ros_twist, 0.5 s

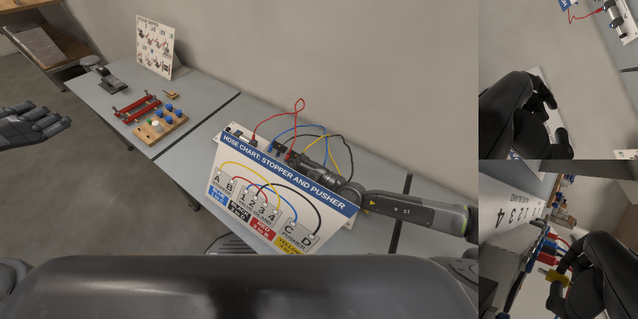R 427 -237 107, 95 0 -31, 2 100 7, 2, tips 18 34 107, 18 56 109, 7 45 62, -11 43 55, -22 42 50. L 371 450 368, 96 -1 -27, 0 100 -5, 16, tips 17 -26 106, 17 -69 108, 6 -44 74, -10 -40 66, -21 -39 60. Base. Head 0 56. Camera 66 1 640, 55 0 -83, 0 -100 0

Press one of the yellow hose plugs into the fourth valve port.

right_twist: {linear: {x: 0.000, y: 0.000, z: 0.000}, angular: {x: 0.00, y: 0.00, z: 0.00}}
right_gripper: {position: 0.000}
right_thumb: {thumb_x: -0.003, thumb_y: -0.004, thumb_z: 0.002}
right_index: {index_x: -0.001, index_y: 0.002, index_z: 0.003}
right_middle: {middle_x: 0.000, middle_y: 0.000, middle_z: 0.002}
right_ring: {ring_x: 0.000, ring_y: 0.000, ring_z: 0.000}
right_little: {little_x: 0.000, little_y: 0.000, little_z: 0.000}
left_twist: {linear: {x: 0.000, y: 0.000, z: 0.000}, angular: {x: 0.00, y: 0.00, z: 0.00}}
left_gripper: {position: 0.016}
left_thumb: {thumb_x: 0.000, thumb_y: 0.000, thumb_z: 0.000}
left_index: {index_x: 0.000, index_y: 0.000, index_z: 0.000}
left_middle: {middle_x: 0.000, middle_y: 0.000, middle_z: 0.000}
left_ring: {ring_x: 0.000, ring_y: 0.000, ring_z: 0.000}
left_little: {little_x: 0.000, little_y: 0.000, little_z: 0.000}
cmd_vel: {linear: {x: 0.000, y: 0.000}, angular: {z: 0.000}}
head: {pan: 0.00, tilt: 0.00}
